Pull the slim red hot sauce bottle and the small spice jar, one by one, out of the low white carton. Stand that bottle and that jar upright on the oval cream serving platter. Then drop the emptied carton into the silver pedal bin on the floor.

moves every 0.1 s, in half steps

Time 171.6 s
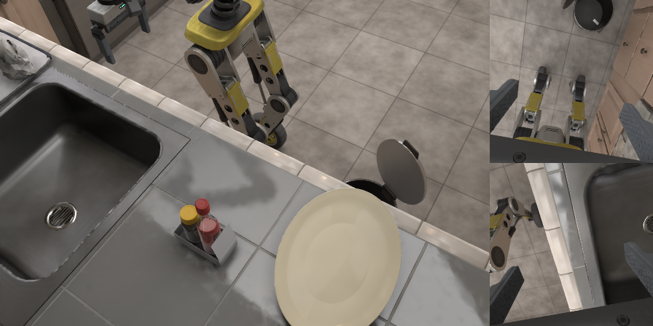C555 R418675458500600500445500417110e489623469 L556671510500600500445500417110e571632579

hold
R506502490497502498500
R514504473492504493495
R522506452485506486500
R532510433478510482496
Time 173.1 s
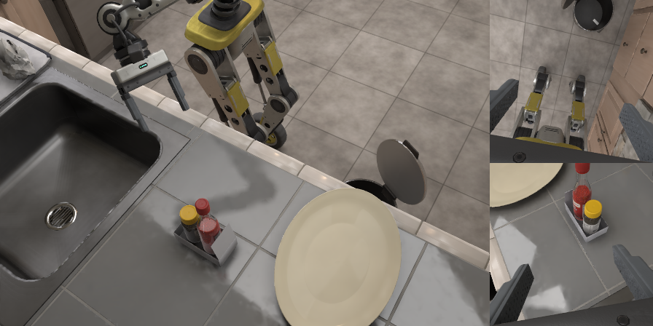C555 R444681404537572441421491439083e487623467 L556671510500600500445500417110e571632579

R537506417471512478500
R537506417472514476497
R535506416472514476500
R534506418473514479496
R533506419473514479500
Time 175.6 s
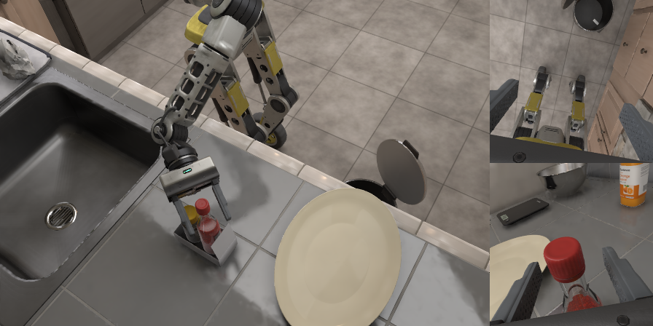C555 R466702355540528413409499458066e482646449 L556671510500600500445500417110e571632579

hold
hold
R500500500500500500460
R500500500500500500460
R500500500500500500463
hold
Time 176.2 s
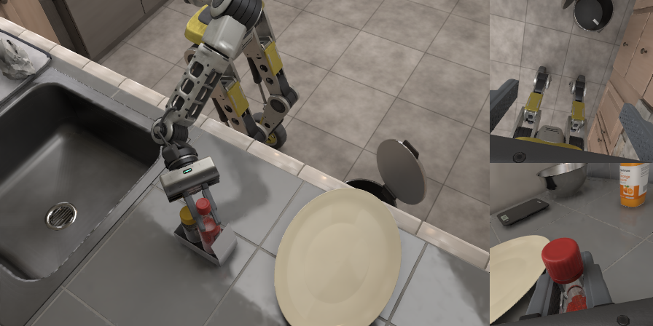C555 R466702355540528413409500458022e482646449 L556671510500600500445500417110e571632579

hold
hold
R500496500
R500480500
R500456500
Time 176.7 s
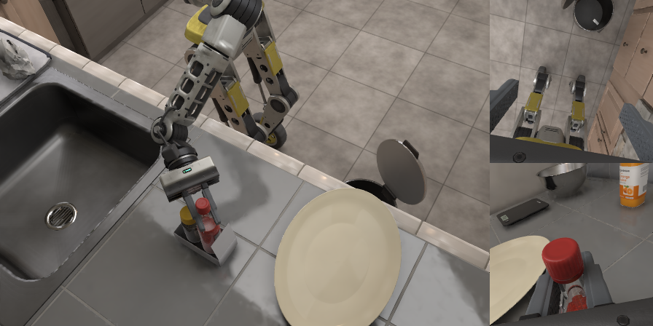C555 R466700355540528413409500458022e482645449 L556671510500600500445500417110e571632579

R502428501
R502410501
R499404502
R500410500
R500430500498500499500
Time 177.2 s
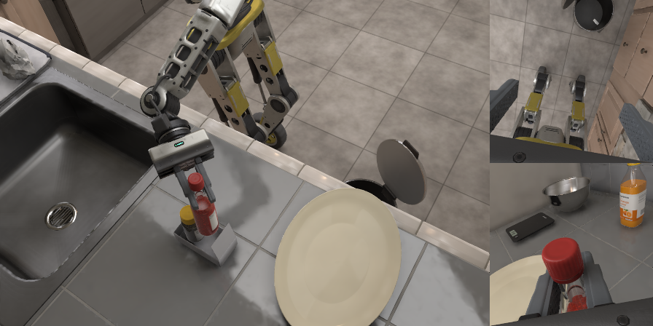C555 R466678355540528413409500458022e482632456 L556671510500600500445500417110e571632579

R500454500
R500478500
hold
hold
R518504497
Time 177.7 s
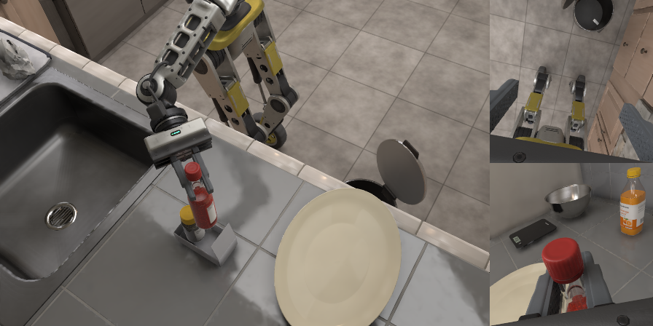C555 R466672355540527413409500458022e482630458 L556671510500600500445500417110e571632579

R540508492
R568510488
R588514486
R599518483
R602518482
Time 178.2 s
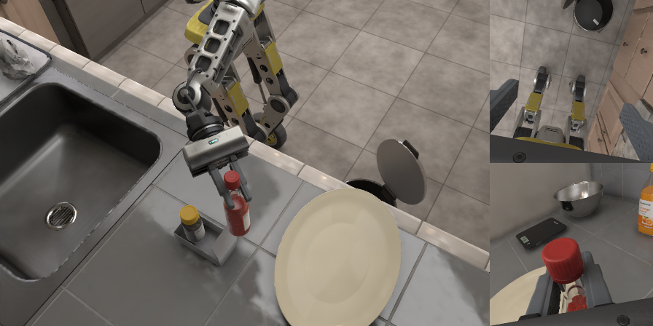C555 R486676351540527413409500458022e491634461 L556671510500600500445500417110e571632579

R605518482
R605518482501498498500
R604516484
R602518482
R600524479
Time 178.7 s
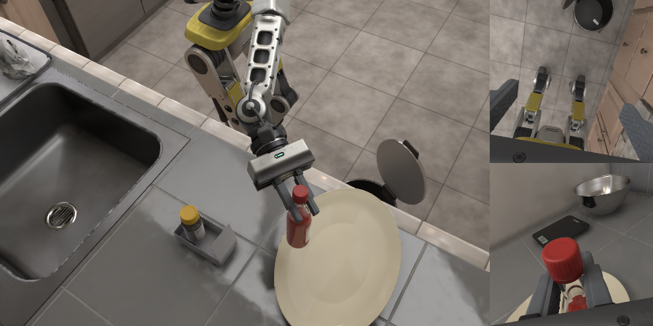C555 R515681346541527413410500457022e500643462 L556671510500600500445500417110e571632579

R590532475
R573544469
R556554466
R538558469
R526556476
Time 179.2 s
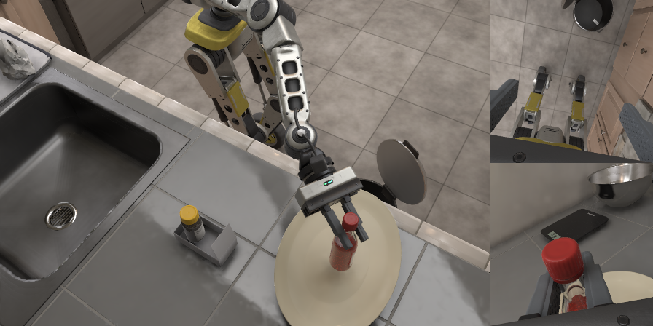C555 R534694339541527413410501457022e499661455 L556671510500600500445500417110e571632579

R513544487
R503532495499498502533
R498516499
R497506501500500500500
hold
